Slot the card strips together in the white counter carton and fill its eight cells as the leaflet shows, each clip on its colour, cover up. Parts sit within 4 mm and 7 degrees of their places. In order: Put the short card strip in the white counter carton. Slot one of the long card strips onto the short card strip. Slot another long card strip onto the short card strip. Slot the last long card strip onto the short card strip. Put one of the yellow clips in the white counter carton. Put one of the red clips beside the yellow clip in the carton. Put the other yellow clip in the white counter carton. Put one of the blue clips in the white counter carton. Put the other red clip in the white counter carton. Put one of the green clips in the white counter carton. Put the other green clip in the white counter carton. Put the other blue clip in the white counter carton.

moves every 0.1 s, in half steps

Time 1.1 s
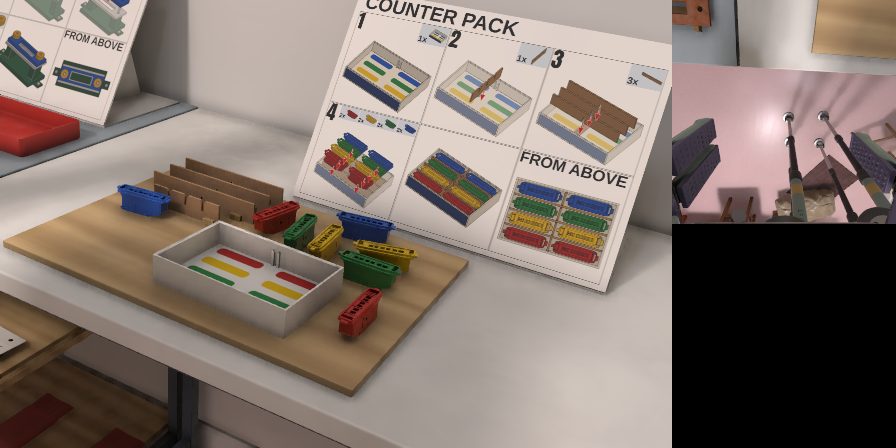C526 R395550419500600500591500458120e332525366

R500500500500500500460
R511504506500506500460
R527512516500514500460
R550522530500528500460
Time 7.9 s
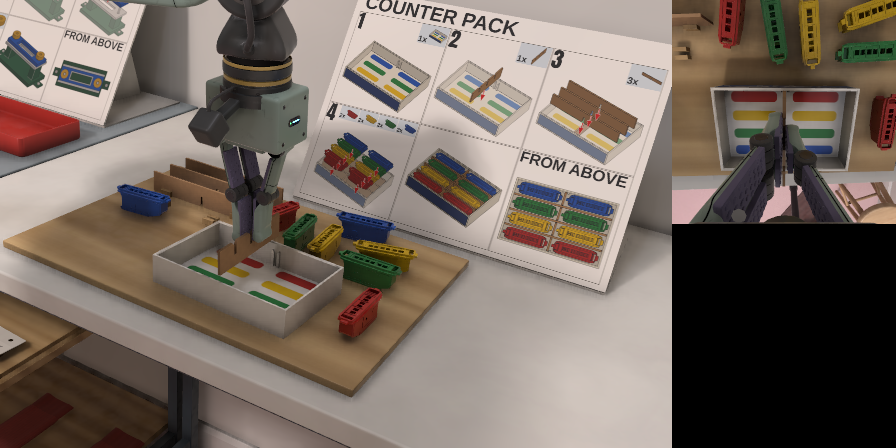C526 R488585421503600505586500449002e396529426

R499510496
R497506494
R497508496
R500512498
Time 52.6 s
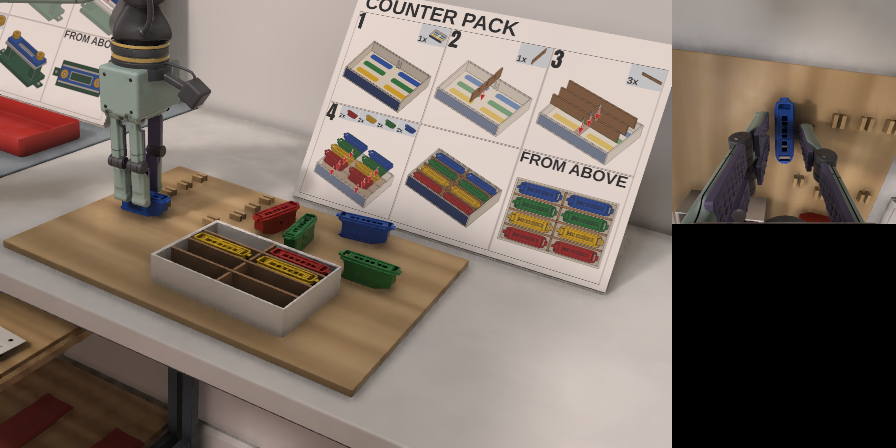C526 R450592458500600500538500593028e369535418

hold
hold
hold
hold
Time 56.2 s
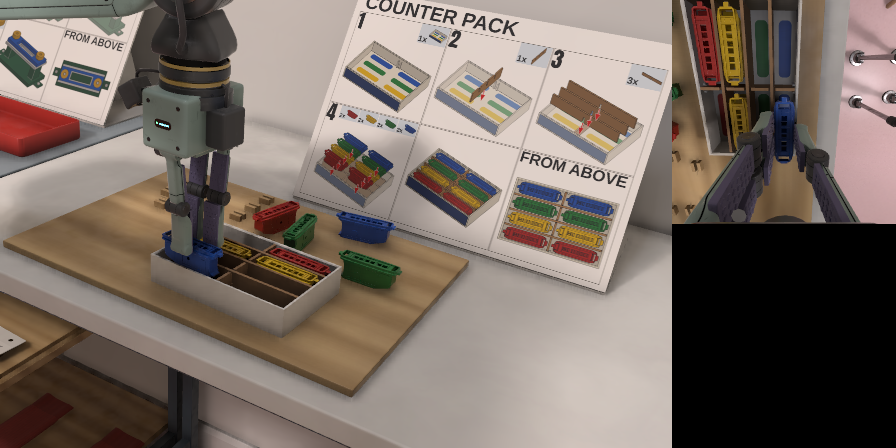C526 R473586416500600500450500414019e384541426

R498530500
R498522500
hold
hold
hold
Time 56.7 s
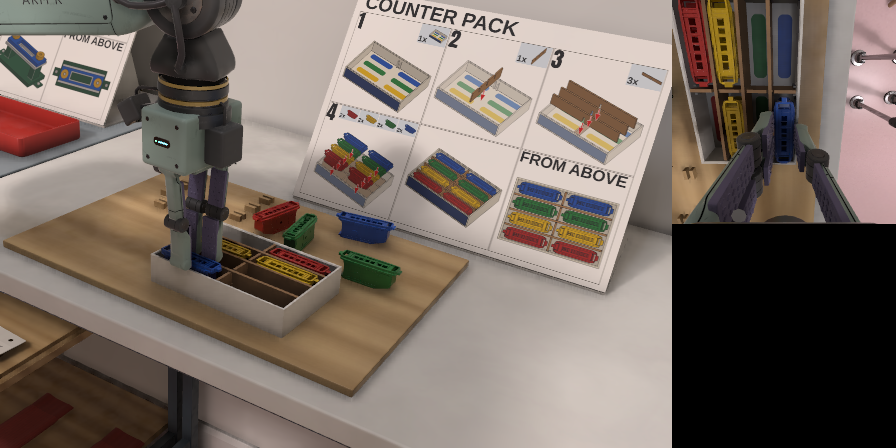C526 R472590416500600500450500414019e384544426

R500500500500500500510
hold
hold
hold
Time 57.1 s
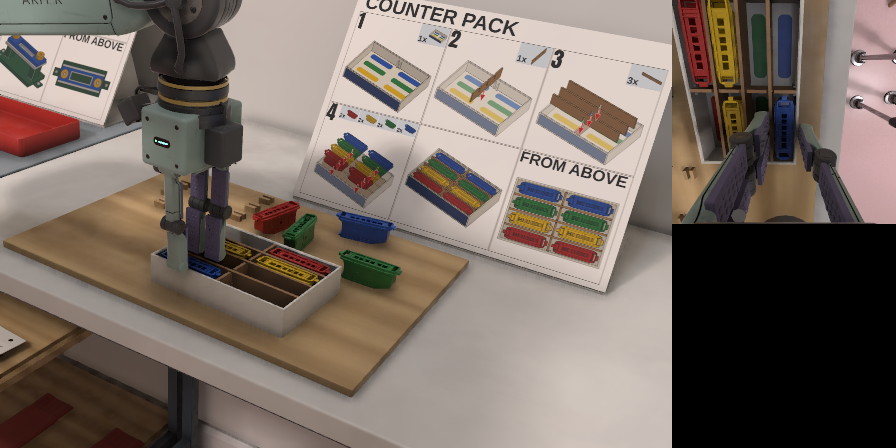C526 R472590416500600500450500414029e384544426

R503492508500492500500
R509478519500480500500
R518474538500462500500e516472499
R528484556500442500500e524470500
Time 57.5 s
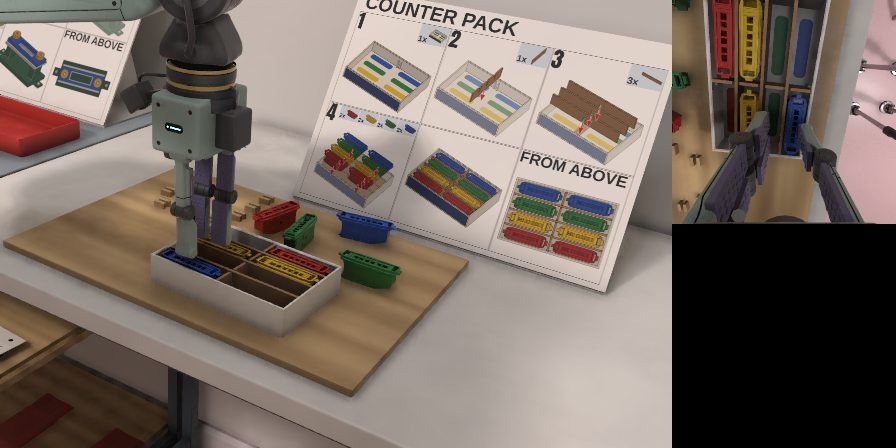C526 R474586420500600500463500407029e385541426

R534494569500428500500e531476503
R536500573500424500500e533482505
R537500575500424500500e535484504
R534500573502424500500e537486504
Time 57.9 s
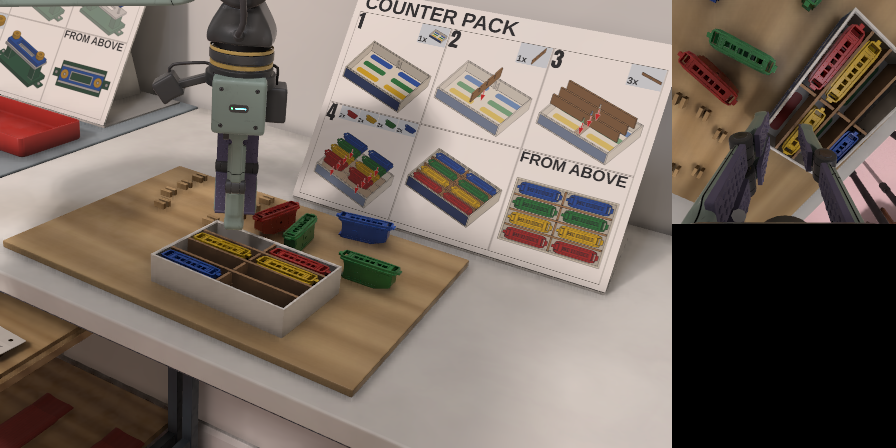C526 R482586435499600499516499401029e393536427

R535500575502422500500e541490505
R537502575502422500500e545490505
R531508564502434500500e539494504
R525516551502448500500e531500503
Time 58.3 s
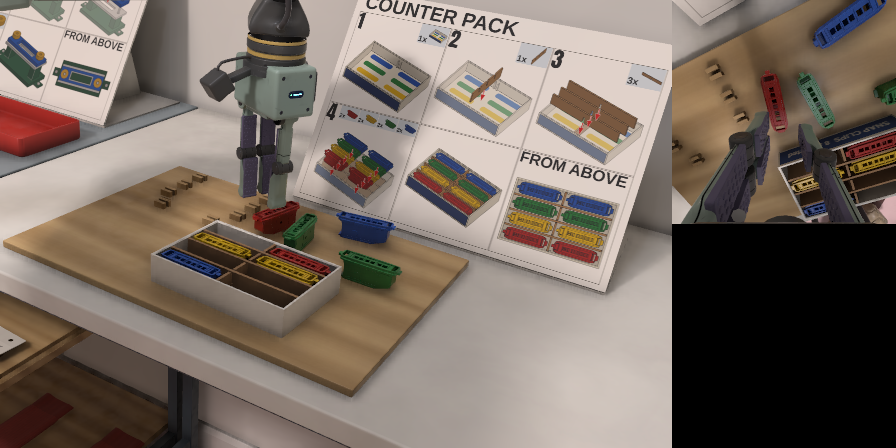C526 R489586450499600499565500424029e402534428

R516516534502466500500
R507510515502484500500
hold
hold
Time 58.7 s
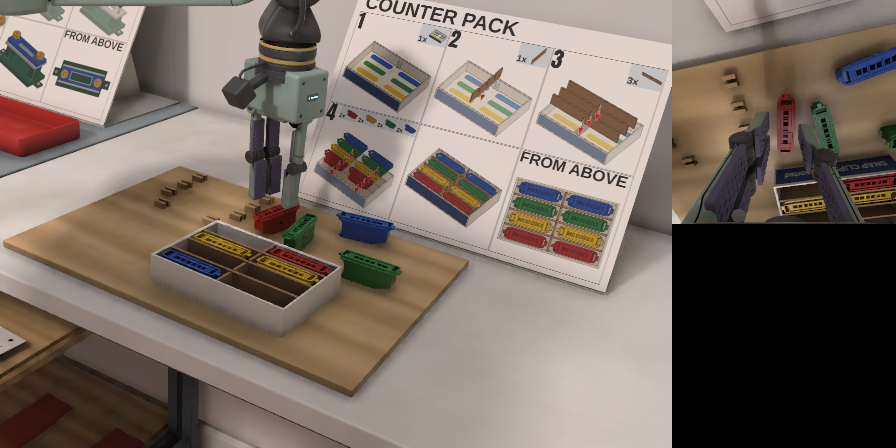C526 R491588455499600500576500435029e405535429

hold
R502516500
R502528500
R500522498
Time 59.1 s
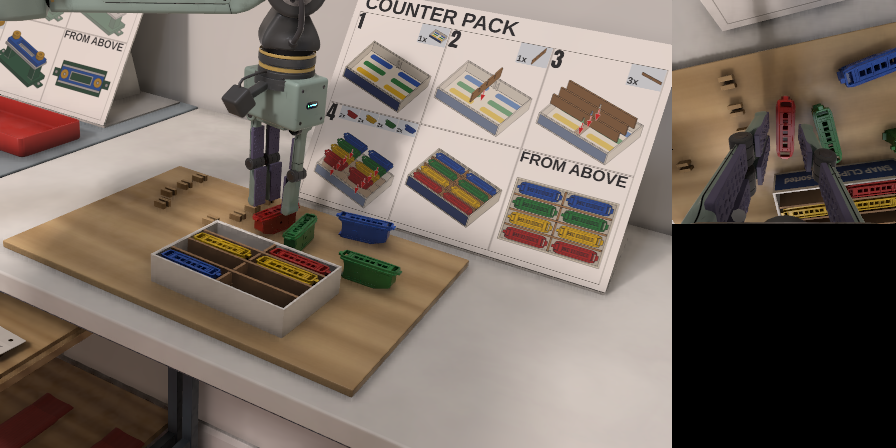C526 R491591455500600500576500435029e405536429

R500508498
R500500500
hold
R500500500500500500471
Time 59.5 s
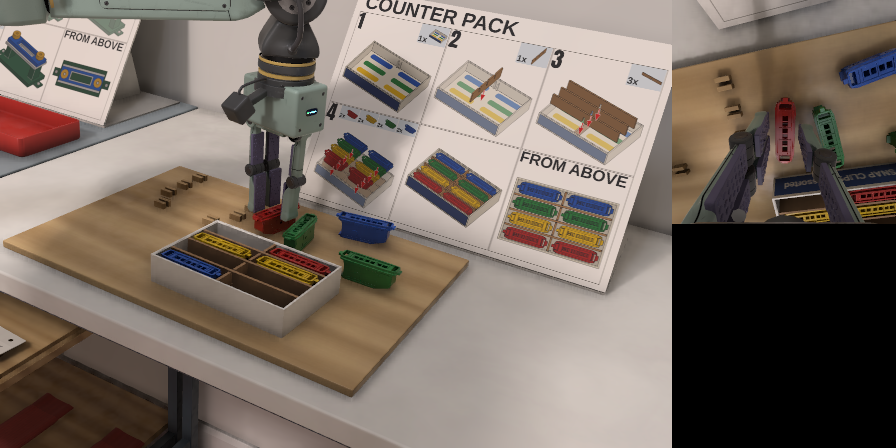C526 R491592454500600500576500435029e405537429

R500500500
hold
hold
hold
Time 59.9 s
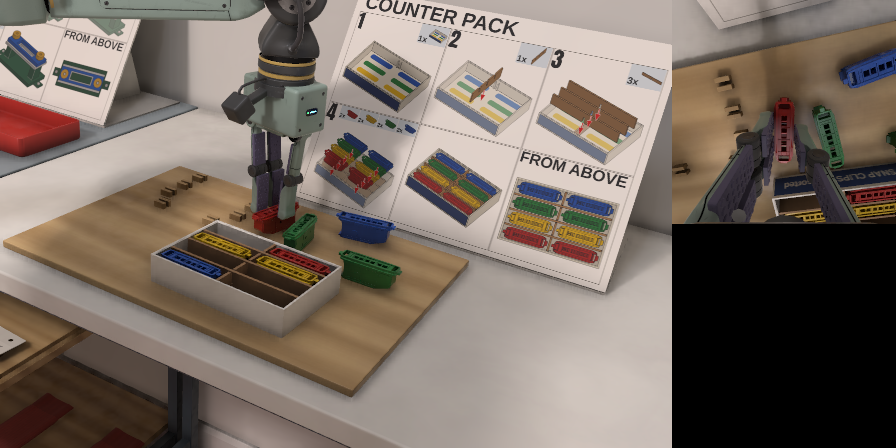C526 R491592454500600500576500435020e405537429

hold
hold
hold
R500496500
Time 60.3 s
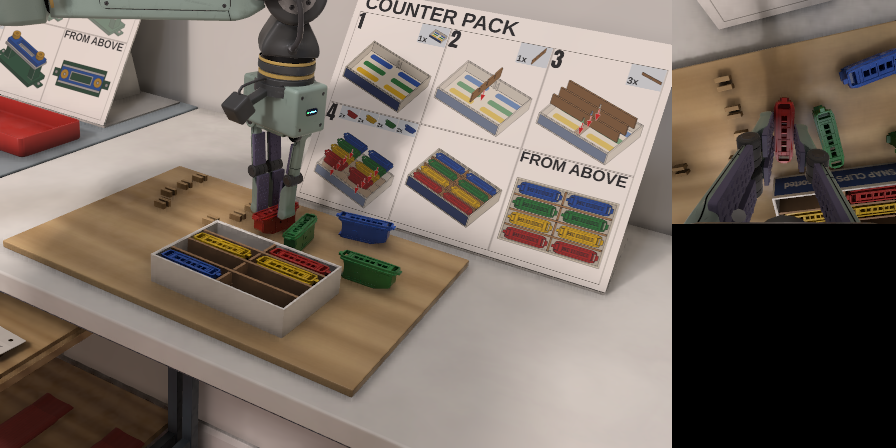C526 R491592454500600500576500435019e405537429

R500472500
R499448496500506500500
R493446483500530500500e495474493
R487456468500558500500e483480493
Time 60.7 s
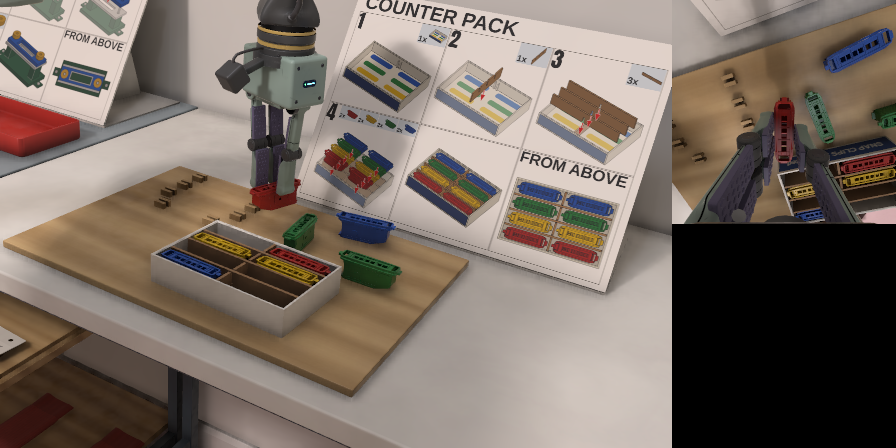C526 R490583452500600500566500425019e404533428

R483478460500576500500e475496496
R482492454500584500500e474510500
R482500452498584500500e476516502
R480502453498586500500e478518502
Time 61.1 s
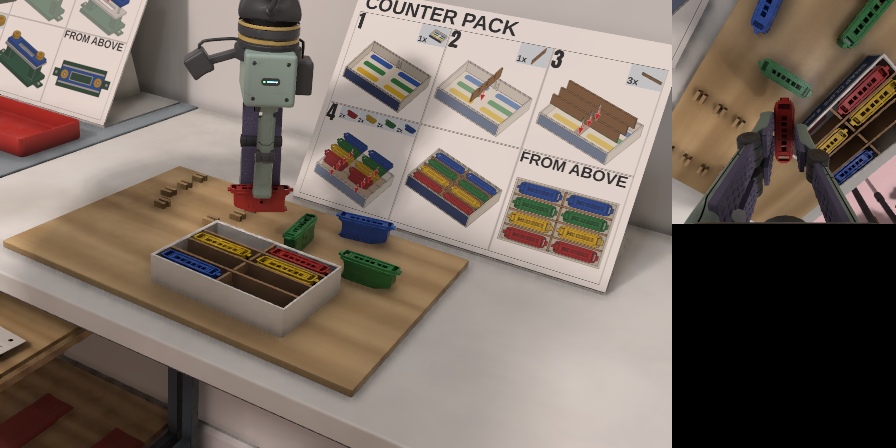C526 R486581442500600500510500400019e399534428

R480502455498586500500e480518501
R483504456500584500500e480520501
R486508464500568502500e486520502
R490512473500550502500e488518502
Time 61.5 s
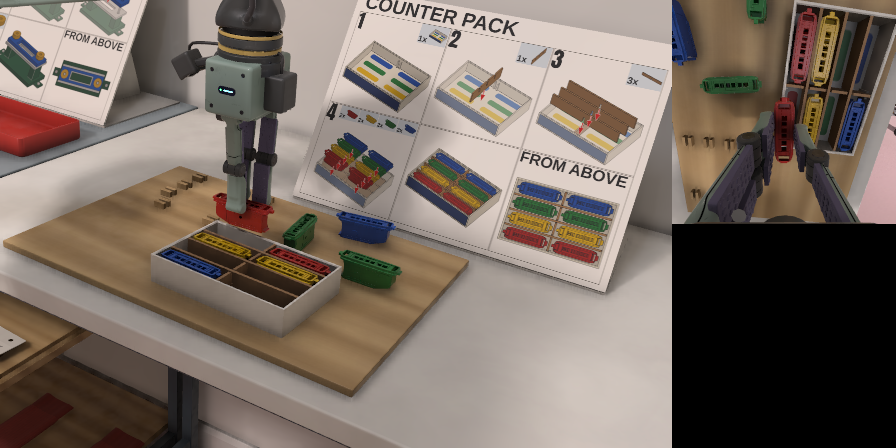C526 R483582434500600501457501410019e394538428

R493510485498528500500
hold
R500500500
hold
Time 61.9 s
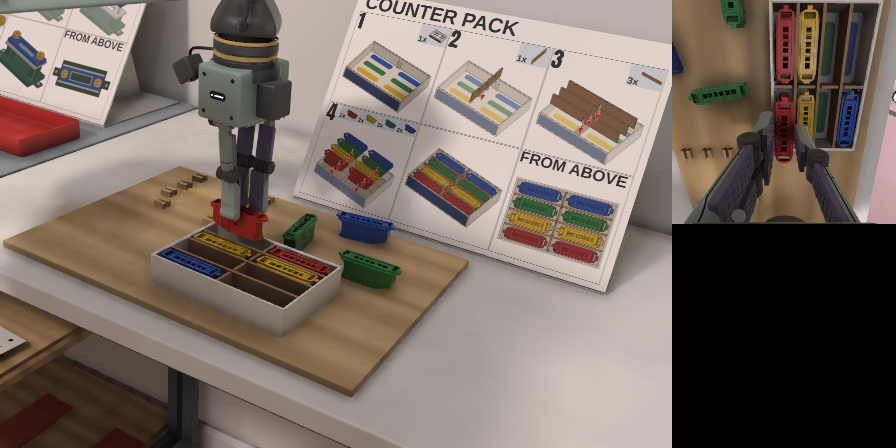C526 R482583433500600500449500414019e393540428

R502502500
R502510500
R502520500
R502530500
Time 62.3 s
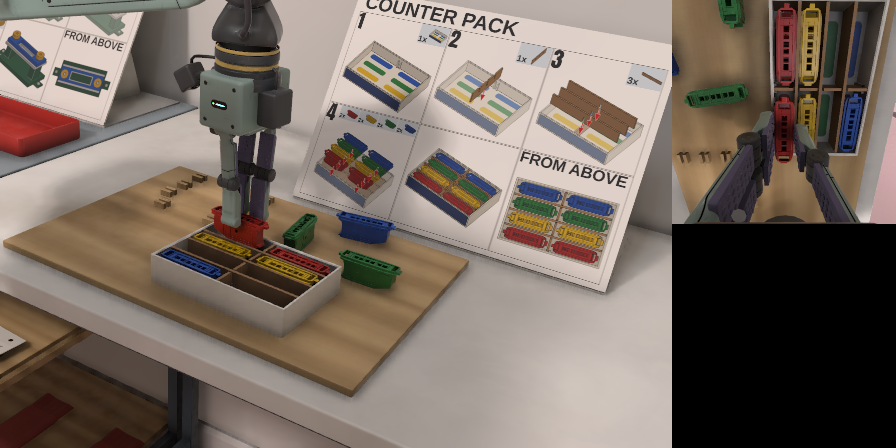C526 R482586433500600500449500414019e394541429

R500534500
R500522500
hold
hold
R500500500500500500512
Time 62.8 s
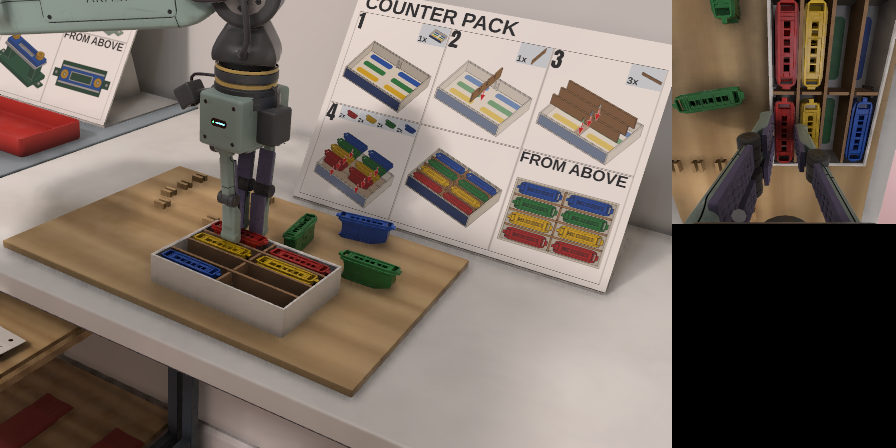C526 R483590433500600500449500414019e393544429

hold
hold
hold
hold
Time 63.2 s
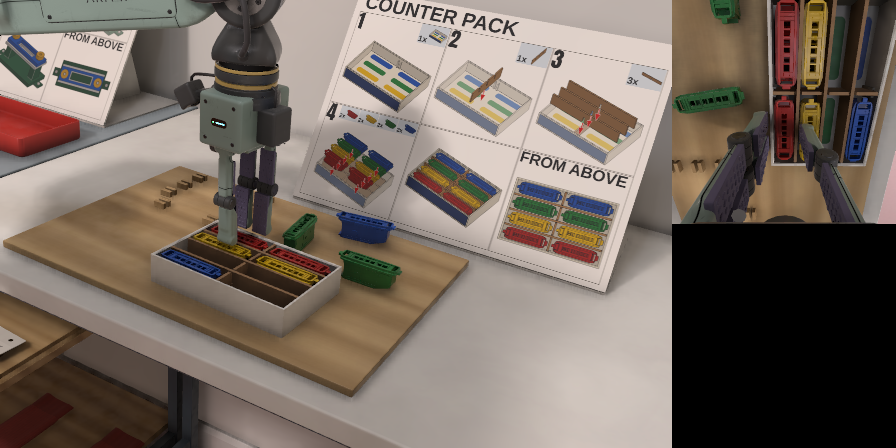C526 R483590433500600500449500414031e393544429

hold
R500498500500498500500
R505488503500482500500e508484499
R512478510500464500500e514474498
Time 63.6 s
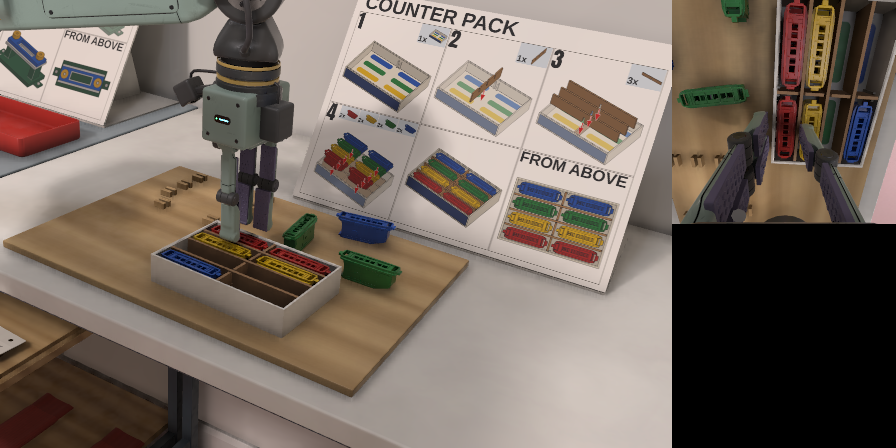C526 R483588433500600500457500410031e394543429

R521482517500438500500e522472498
R528492522500418500500e528476499
R530498523500408500500e530478499
R530498523500406500500e530480499
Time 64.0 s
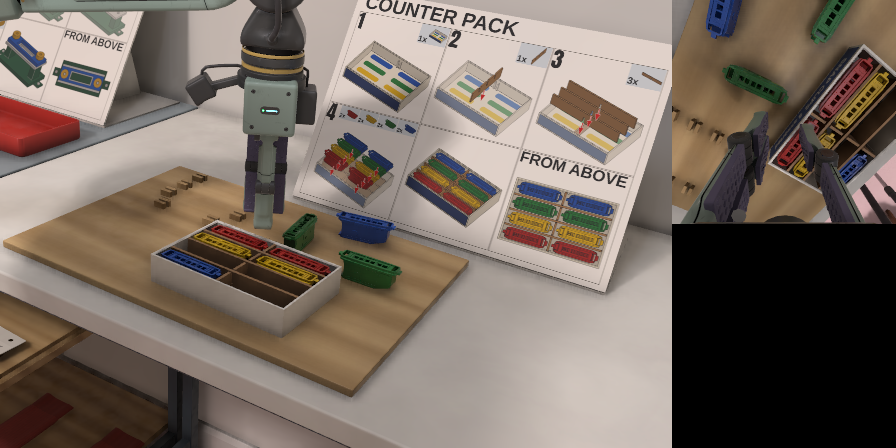C526 R489587438500600500516500401031e399537429

R530498523500406500500e530480499
R532500523502406500500e532482499
R533502525502406500500e530482497
R530502523500408500500e530484497
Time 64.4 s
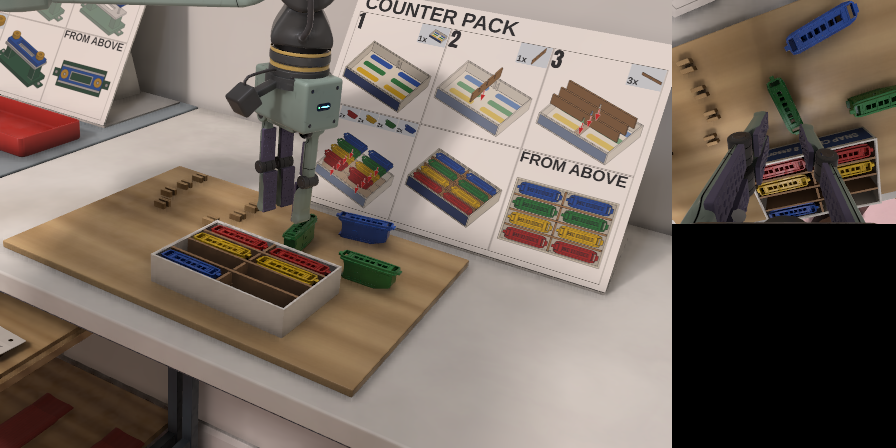C526 R496587443500600500575500434031e406533428

R526508520500422498500e524490498
R516514513502444500500
R510510509502470500500
R505502503500490500500
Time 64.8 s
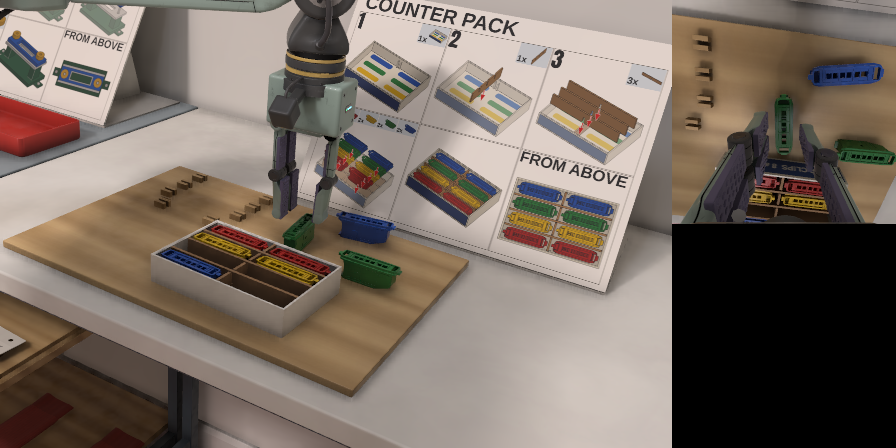C526 R499588445500600500593500463031e410532428

R500500500
hold
R500504498
R500516498
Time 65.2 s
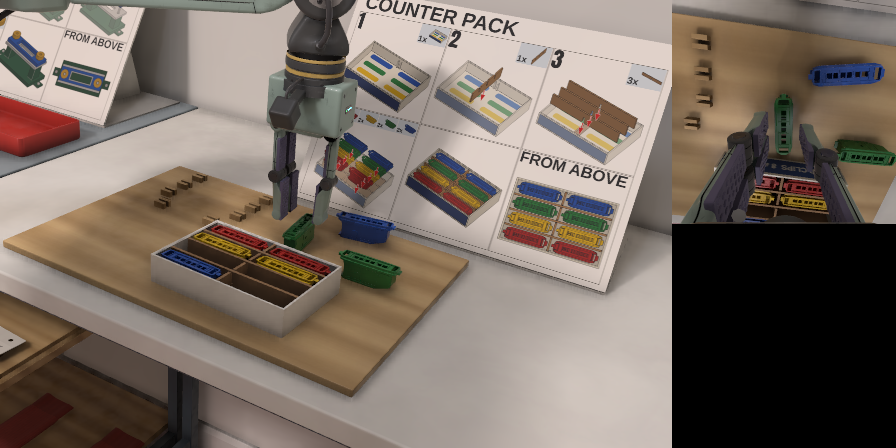C526 R499589445500600500593500463031e411532428

R500526500
R498520500
R498508500
hold
hold
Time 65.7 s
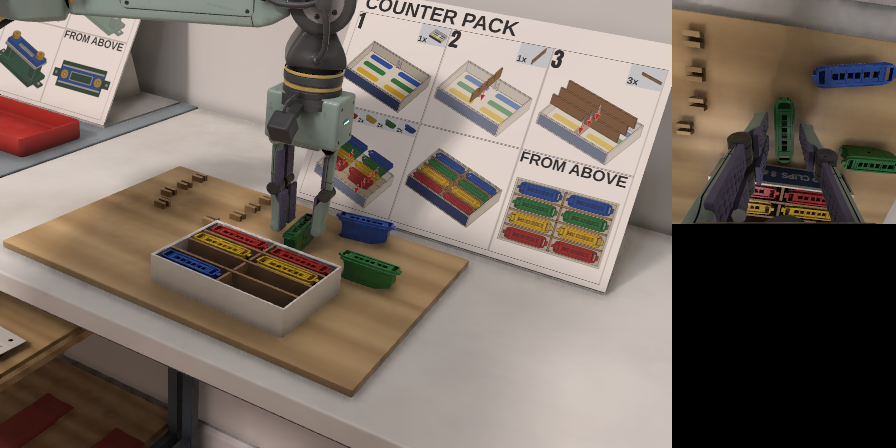C526 R499592445500600500593500463031e410534429

R500500500500500500469
hold
hold
hold
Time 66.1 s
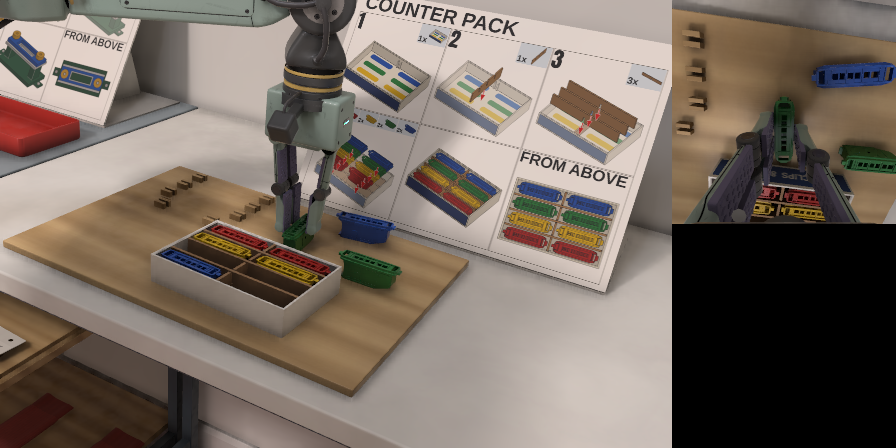C526 R499592445500600500593500463020e410534429

hold
hold
hold
hold
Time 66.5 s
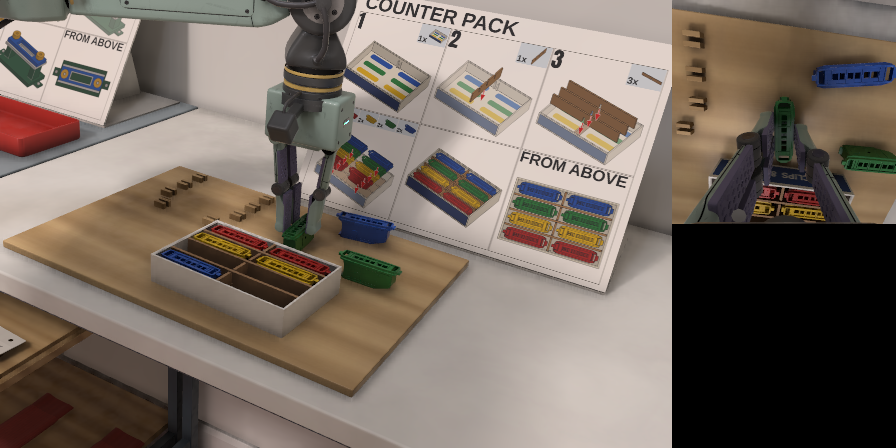C526 R499592445500600500593500463019e410534429

R500486500
R500458500
R493442493500516500500e494472491
R480448477500546500500e478478491
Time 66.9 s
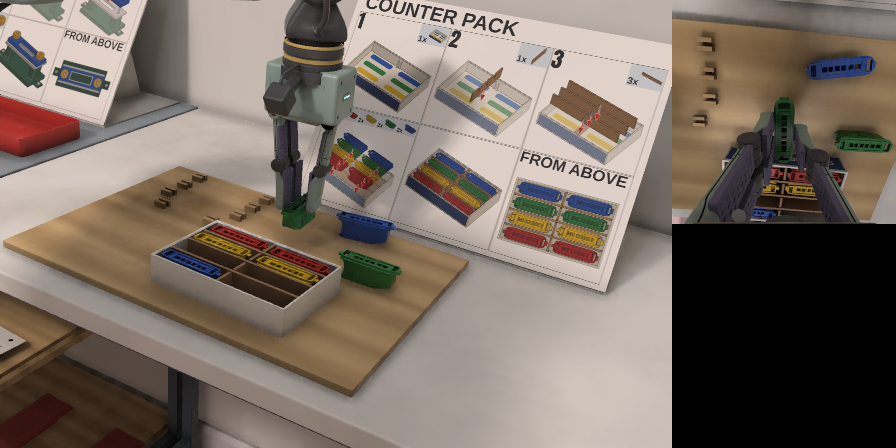C526 R498584444500600500589500455019e410531428

R468468465500570500500e465494496
R463486461500580500500e460508501
R459498460498586500500e458516501
R459500458498588500500e458520501
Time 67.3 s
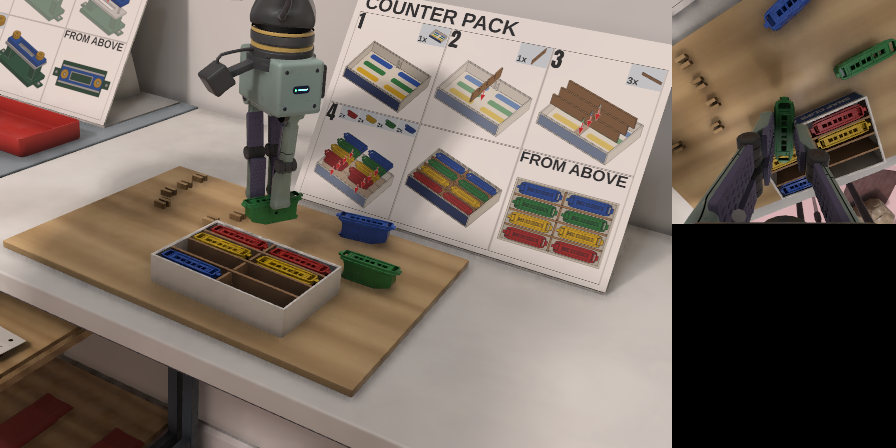C526 R489581436500600500548500412019e401532427

R461500458500588500500e462522500
R461500458500586502500e464520500
R459502458498586502500e465524500
R461502458498588502500e465524500
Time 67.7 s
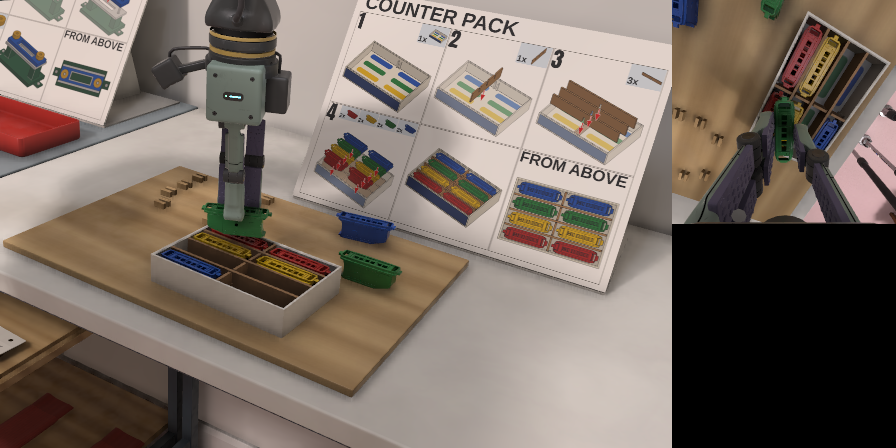C526 R481581427500600500487500401019e393536427

R466506463498578500500e466498491
R473514470500562500500e472494490
R481516483500538500500e481498493
R493510493498518500500e494506499
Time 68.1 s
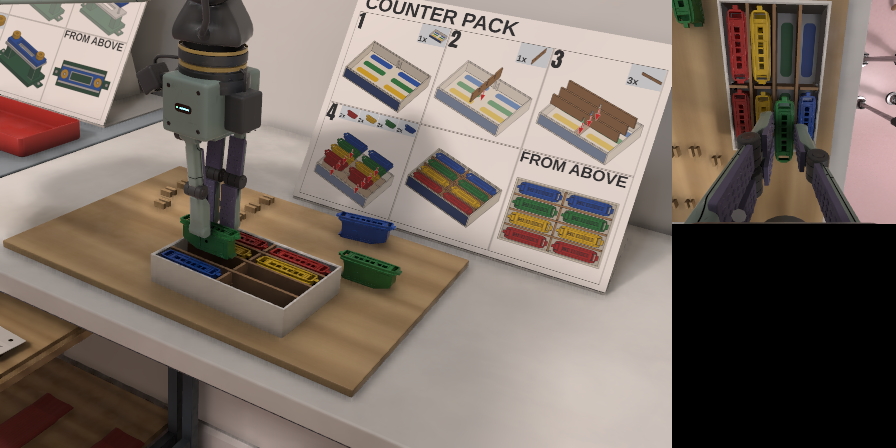C526 R476584421500600500450500414019e387537426

hold
hold
hold
R500510500500498500500
R500520500
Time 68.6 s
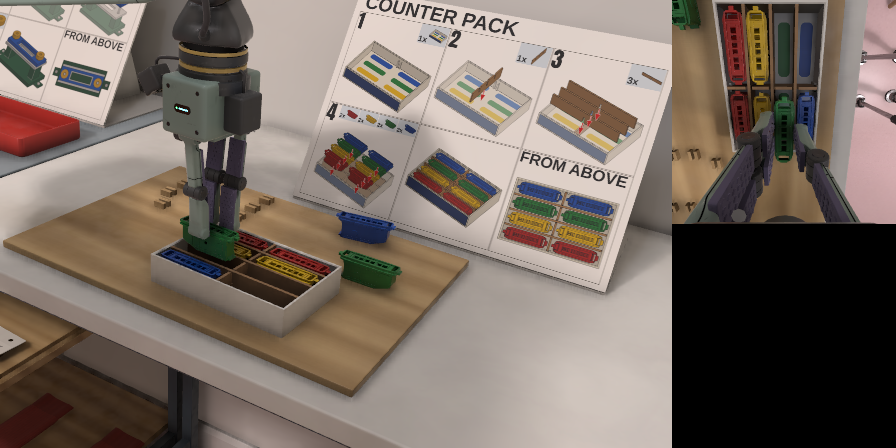C526 R476584421500600500449500414019e387538426

R500528500
R500530500
R498520500
R498508500
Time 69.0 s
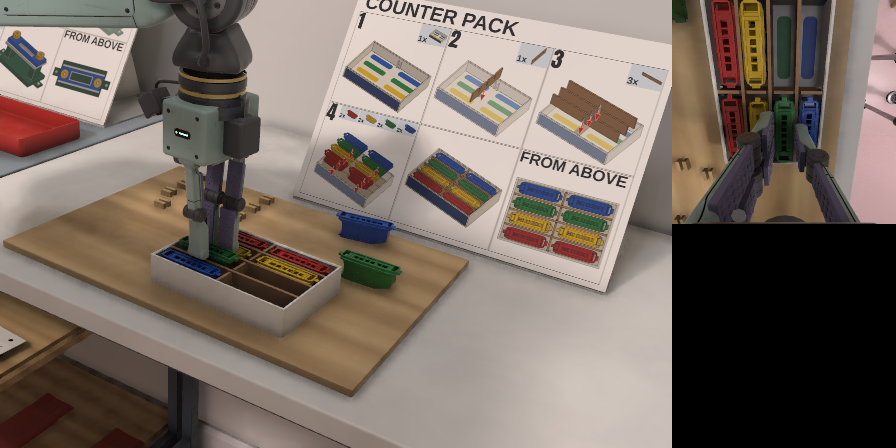C526 R476590421500600499449500414019e386541427

hold
hold
R500500500500500500540
R500500500500500500540
R500500500500500500540
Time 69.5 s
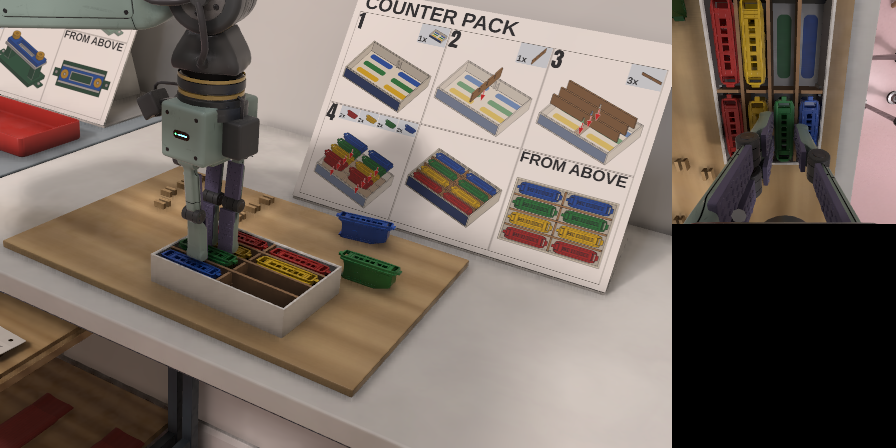C526 R476590421500600500449500414023e386541427

R500500500500500500540
R500500500500500500540
R500500500500500500540
R500500500500500500539
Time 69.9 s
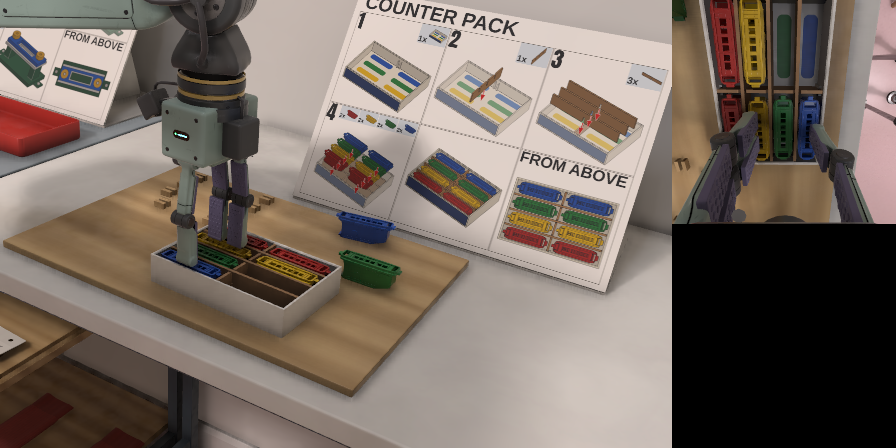C526 R476590421500600500449500414057e386541427

hold
hold
hold
hold
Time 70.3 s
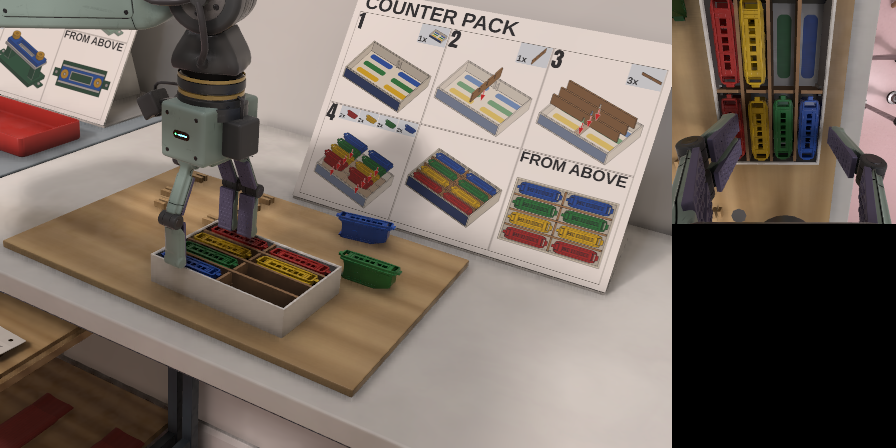C526 R476590421500600500449500414087e386541427

hold
R506492501500506500500
R516480501500516500500
R533476505502532500500
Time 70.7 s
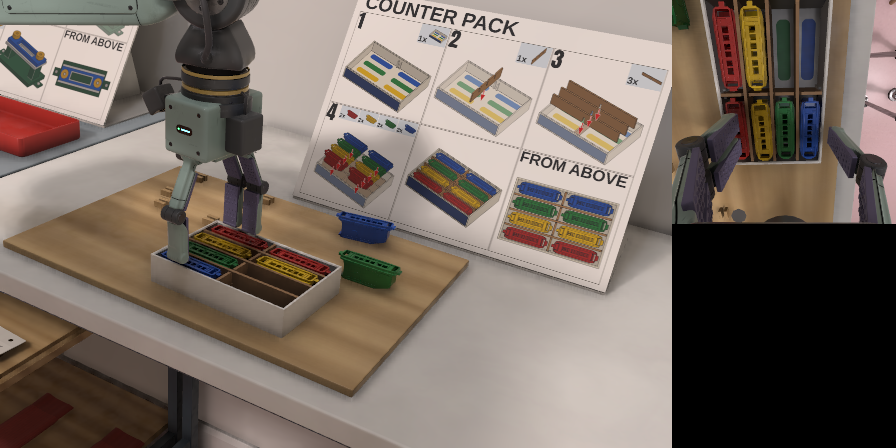C526 R477588422500600499445500417087e388540427

R552484508502552500500e557498513
R564494508500564500500e569504515
R570498509500570500500e573510514
R568500509500572500500e571512511
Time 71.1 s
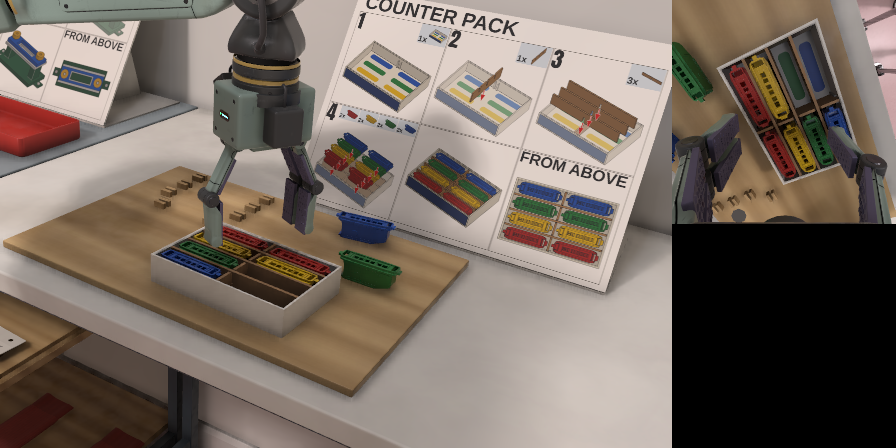C526 R490586423500600500415500448087e401541430

R568500509500570500500e568510507
R568500509502570500500e565508503
R568500509502570498500e567510501
R568502509502570498500e562494496
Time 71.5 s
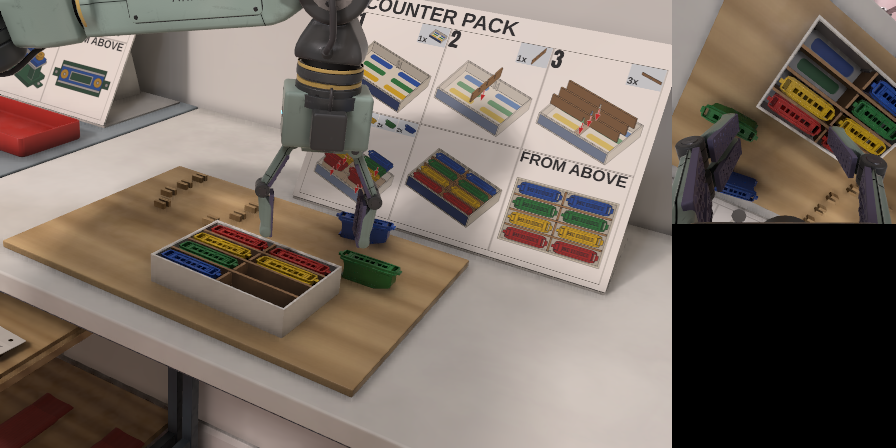C526 R504586425499600500400499498087e417543431

R566502507500568498500e559478490
R558506507502560498500e553488491
R546514507502546498500e540508495
R529518503502530498500e524510498
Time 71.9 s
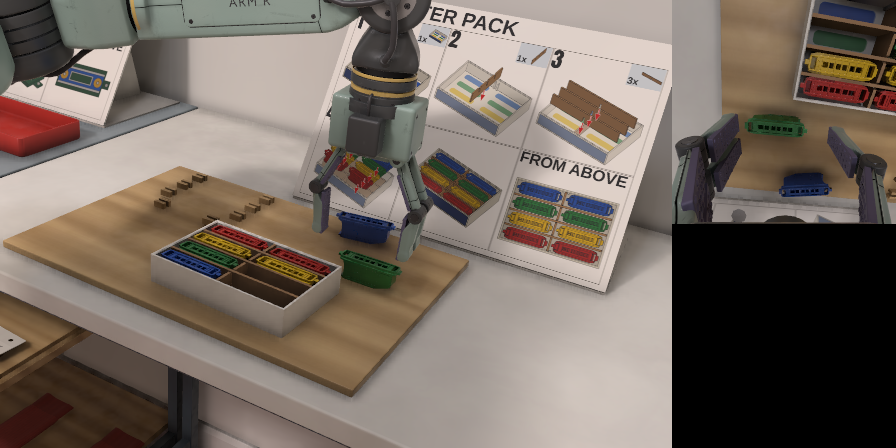C526 R517587427500600500408500540087e428542429

R512510502
hold
R498498500500500500500
hold
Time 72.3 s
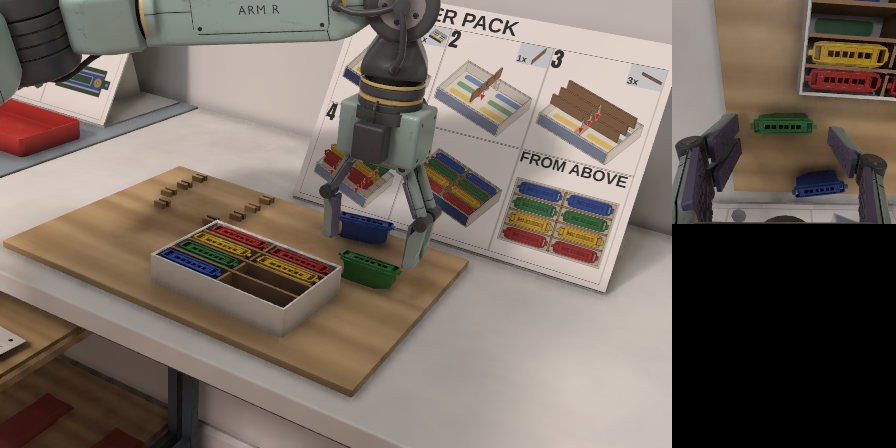C526 R518588427500600500411500546087e429542429

R500500500
R500510500
R500528500500498500500
R500532500
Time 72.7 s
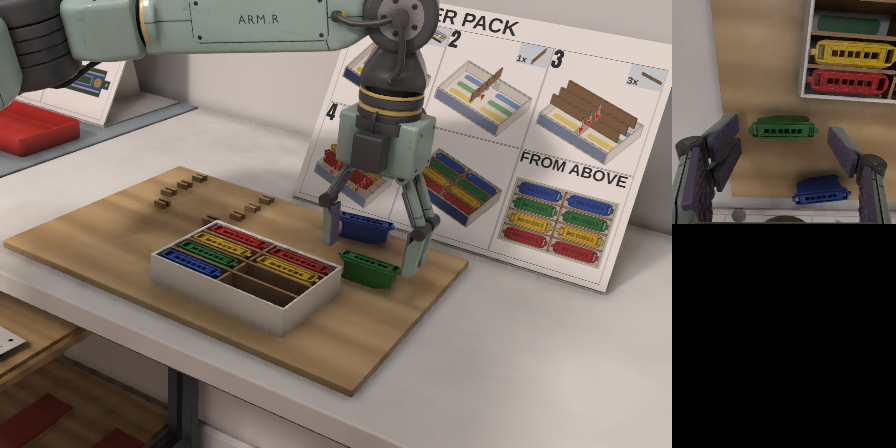C526 R518592427500600500411500545087e429544429

R500518500
R500504500
hold
hold
R500500500500500500460
